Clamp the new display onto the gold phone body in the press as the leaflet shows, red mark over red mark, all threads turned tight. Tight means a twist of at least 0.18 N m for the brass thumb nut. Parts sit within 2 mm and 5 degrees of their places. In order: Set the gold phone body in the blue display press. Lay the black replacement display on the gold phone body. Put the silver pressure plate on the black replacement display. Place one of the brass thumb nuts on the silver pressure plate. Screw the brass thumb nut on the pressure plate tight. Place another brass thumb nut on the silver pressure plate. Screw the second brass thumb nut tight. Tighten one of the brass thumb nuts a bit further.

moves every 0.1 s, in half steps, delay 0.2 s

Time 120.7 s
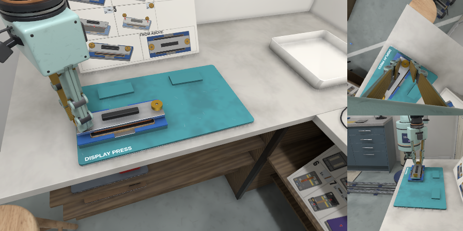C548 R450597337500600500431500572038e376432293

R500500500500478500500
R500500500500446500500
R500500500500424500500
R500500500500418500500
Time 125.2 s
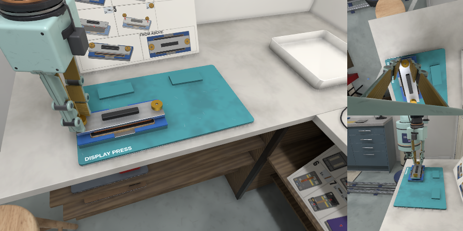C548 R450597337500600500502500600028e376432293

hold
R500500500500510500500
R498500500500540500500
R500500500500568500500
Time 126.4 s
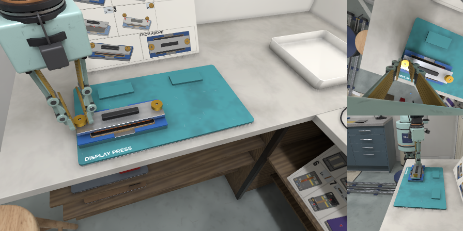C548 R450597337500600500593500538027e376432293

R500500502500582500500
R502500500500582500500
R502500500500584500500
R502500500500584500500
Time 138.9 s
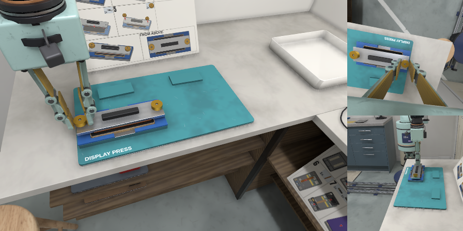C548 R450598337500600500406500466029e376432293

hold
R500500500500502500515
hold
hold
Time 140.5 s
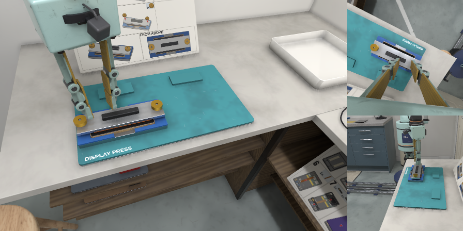C548 R466590343499600499426499433044e382441294

R590504531502438498500
R586504528503442496500
R573504526503450494500
R559508521503460494500
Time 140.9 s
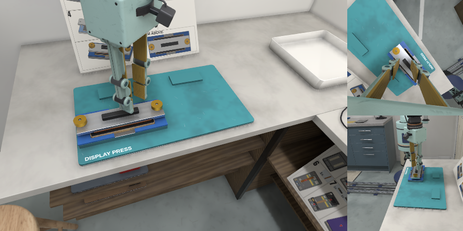C548 R484590349498600499462498408044e391460296

R538522513501474496500
R523536508501486496500
R509538506
R504526503503500496460
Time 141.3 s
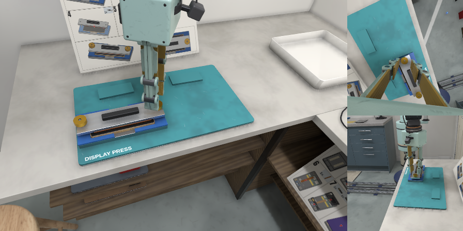C548 R493594352499600499482499402044e396473298

R500512500502500498460
R500504500500500498460
hold
R500498500500500500468
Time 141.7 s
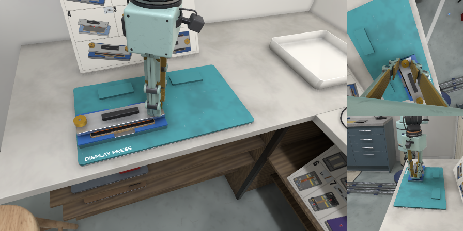C548 R494598352500600500483500402032e397474298

R500498500500500500500
hold
hold
hold
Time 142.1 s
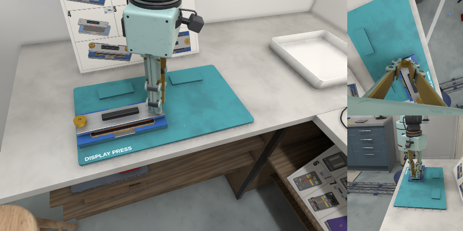C548 R494598352500600500483500402027e396473298

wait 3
R500496502
hold
hold
R500496500500526500500
R500496500500550500500
R500496500500562500500
R500496502500564500500
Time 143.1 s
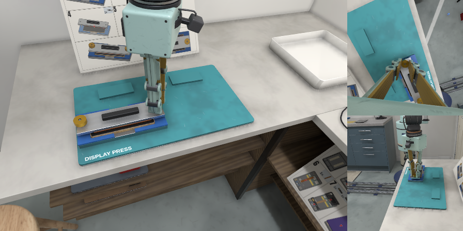C548 R494598352500600500471500404027e396473298

R500496502500564500500
R500496502500564500500
R500496500500564500500
R502496500500564498500
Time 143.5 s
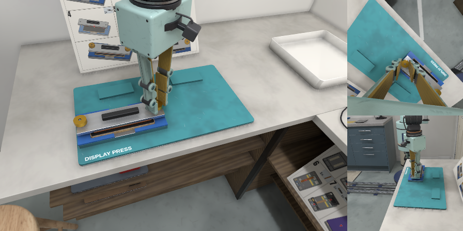C548 R494598352500600499433499426027e396474298

R502498500502564498500
R500498500502560498500
R500498500500538500500
R500498502500516500500
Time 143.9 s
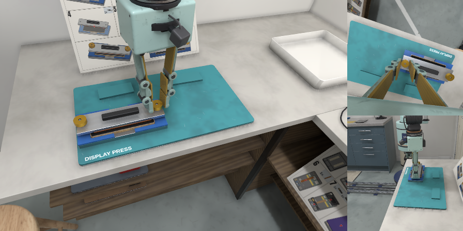C548 R494597352500600500407500463030e396473298

hold
hold
R500500500500518500500
R500500500500538500500
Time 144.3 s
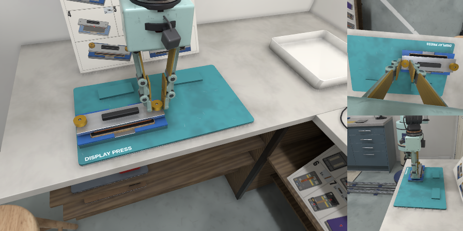C548 R494597352500600500403500475028e396474298

R500500500500548500500
R500500500500548498500
R500500500500548500500
R500500500500546500500
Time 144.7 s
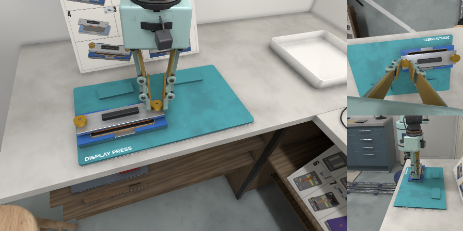C548 R494597352500600500400500500028e396473298

R500500498500530500500
hold
R500500500
hold
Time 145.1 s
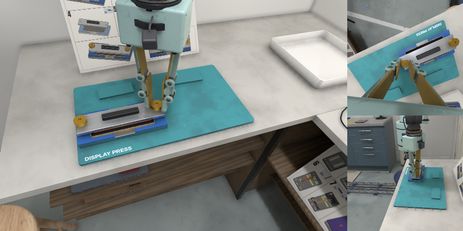C548 R494597352501600500403501525029e396473298

R500500500500500502517
hold
hold
hold
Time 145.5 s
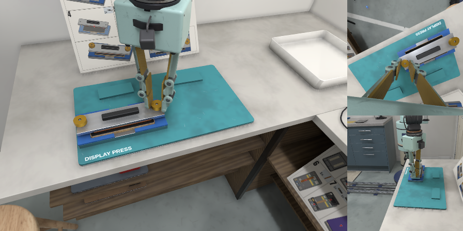C548 R494597352500600499403500526040e396474298

R500498500
R500486500
R498470500500500500540
R489446496500500500540
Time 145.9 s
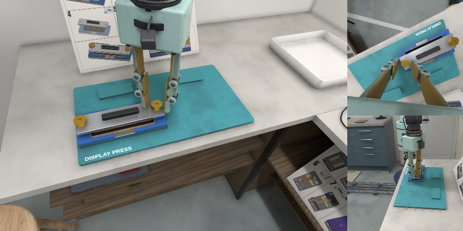C548 R494597352500600500403500526046e396473298

R475428491500500500540
R452416485500500500540
R437416480500500500540
R429420477500500502540
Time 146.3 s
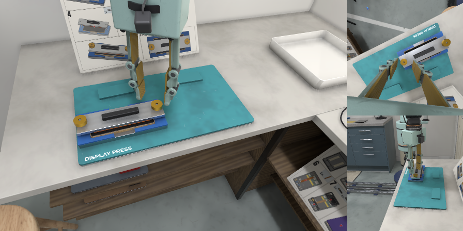C548 R490585351501600500403501526071e391458296

R435428476499502504540
R449444480497502504540
R464460487497500504539
R479476492
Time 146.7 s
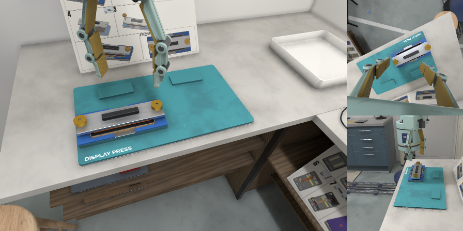C548 R477570347502600501404502526128e380436292

R489488494
hold
R498498500
hold
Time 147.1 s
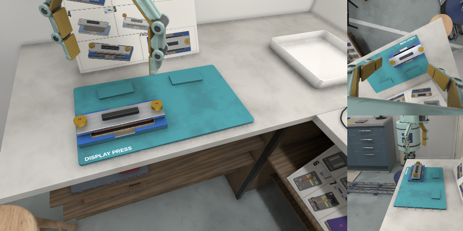C548 R472565345501600500403501526160e378433291

hold
hold
hold
hold
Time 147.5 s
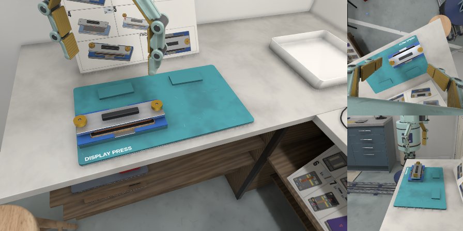C548 R472565345500600500403500526160e378433291

R500502500
hold
R500502500
hold
hold
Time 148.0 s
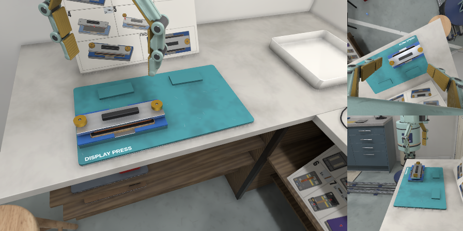C548 R472565345500600500403500526160e378433291

hold
hold
hold
hold
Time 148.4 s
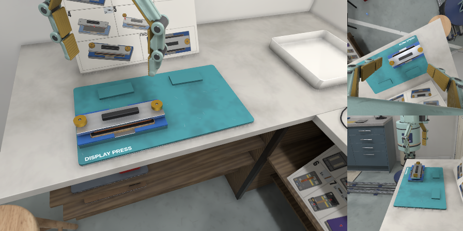C548 R472565345500600500403500526160e378433291

hold
hold
hold
hold
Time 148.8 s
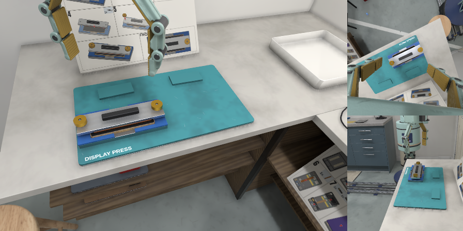C548 R472565345500600500403500526160e378433291

done
